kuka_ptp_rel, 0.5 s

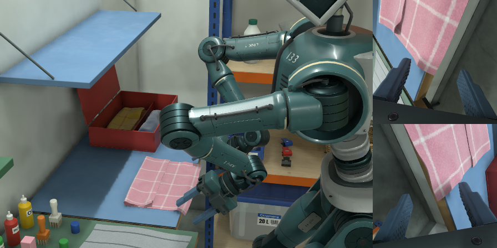R joints 83 10 -144 125 -164 97 61, 360 -121 0, 77 -11 -63, 62 -9 78, 62. L joints 83 11 -145 126 -164 98 61, 358 125 1, 77 12 -63, -62 -10 -78, 62. Torso joints 381. Base. Camera 151 1265 799, 17 -89 -42, -98 -19 0

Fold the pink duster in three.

R: PTP_REL {A1 2.63, A2 1.41, A3 1.04, A4 -2.11, A5 1.25, A6 -4.64, A7 -2.48}
R: GRIP(52.0)
L: PTP_REL {A1 2.37, A2 1.49, A3 0.55, A4 -1.83, A5 0.52, A6 -4.11, A7 -1.99}
L: GRIP(52.2)
